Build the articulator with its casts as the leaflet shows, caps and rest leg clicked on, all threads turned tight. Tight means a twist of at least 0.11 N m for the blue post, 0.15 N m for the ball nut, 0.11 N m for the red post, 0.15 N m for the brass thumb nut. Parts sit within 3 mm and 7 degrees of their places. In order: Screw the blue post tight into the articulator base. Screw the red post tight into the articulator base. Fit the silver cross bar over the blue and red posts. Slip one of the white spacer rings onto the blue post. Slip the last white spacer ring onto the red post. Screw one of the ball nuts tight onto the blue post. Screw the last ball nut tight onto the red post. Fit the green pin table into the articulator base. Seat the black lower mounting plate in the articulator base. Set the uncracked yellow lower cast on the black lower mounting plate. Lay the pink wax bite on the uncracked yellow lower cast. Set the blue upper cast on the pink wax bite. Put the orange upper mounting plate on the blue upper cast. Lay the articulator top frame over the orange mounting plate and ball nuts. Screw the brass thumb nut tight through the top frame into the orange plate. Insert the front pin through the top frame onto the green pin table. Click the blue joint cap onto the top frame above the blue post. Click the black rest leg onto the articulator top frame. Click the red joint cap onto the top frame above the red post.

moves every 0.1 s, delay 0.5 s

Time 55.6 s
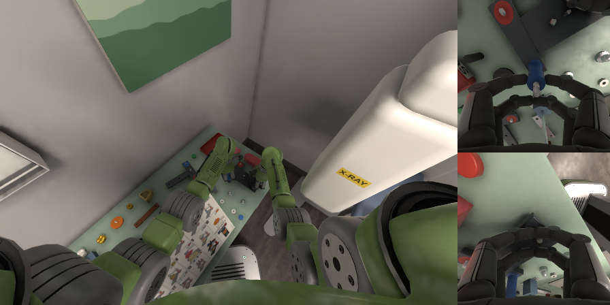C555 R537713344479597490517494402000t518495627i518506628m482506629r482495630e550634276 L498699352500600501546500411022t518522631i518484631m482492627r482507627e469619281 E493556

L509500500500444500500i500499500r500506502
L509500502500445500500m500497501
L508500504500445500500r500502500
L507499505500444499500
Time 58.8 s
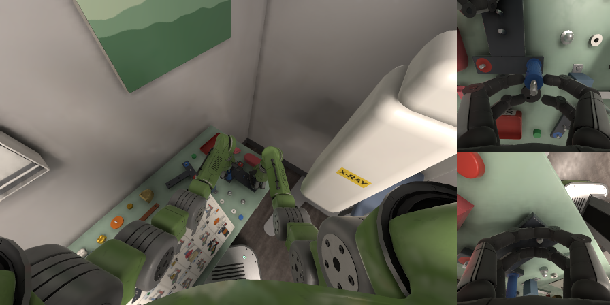C555 R538713345479597490517494402000t518496627i518506628m482506629r482495630e550634276 L499700356500600500435500424022t518519631i518480631m482481631r482519630e471624286 E493556

L507500503500553500500t500492497i500513494m500508497r500492497
L508499502500558500500t500492497i500514494m500505499
L508499501500559500500r500497500
L508500499500559501500
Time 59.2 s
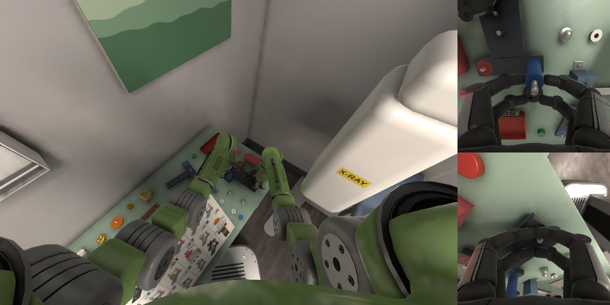C555 R538713345479597490517494402000t518496627i518506628m482506629r482495630e550634276 L499700357500600500430500428021t518519630i518482630m482487628r482514629e471624286 E493556

L508500497500558501500t500493497i500514494r500498500
L507500496500559500500t500495498i500512495m500501500r500500501
L505501494500559500500t500496498i500510496m500498501r500502501
L503501493500559500500t500498499i500508497m500496502r500504502
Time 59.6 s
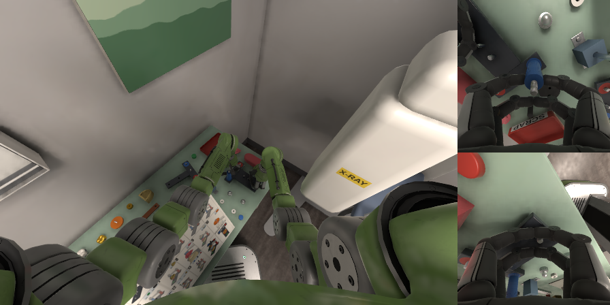C555 R537713345479597490517494402000t518496627i518506628m482506629r482495630e550634276 L502700358500600500400500494019t518517630i518482630m482494626r482507626e473621288 E493556

L501501492500559501500i500507498m500496502r500504502
L499501492500559500500t500499500i500506498m500496502r500504502
L497500492500559500500i500507498m500498501r500502501
L496501492500559500500t500497498i500509496m500501499r500499499
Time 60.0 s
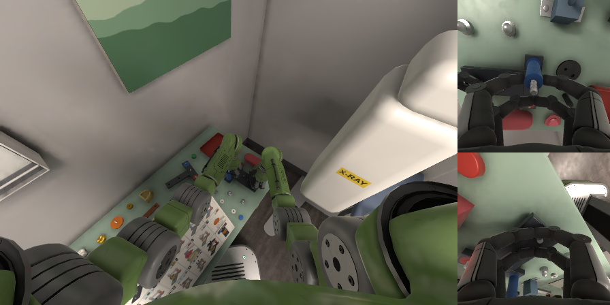C555 R537713345479597490517494402000t518496627i518506628m482506629r482495630e549634276 L506700356500600500430500571019t518517630i518482631m482494626r482507627e474621288 E493556

L495501493500559500500t500494497i500513494m500505497r500495497
L494501494500559500500t500492496i500515492m500507496r500493496e495498494
L492500495500558500500m500506497
L491500497500558500500
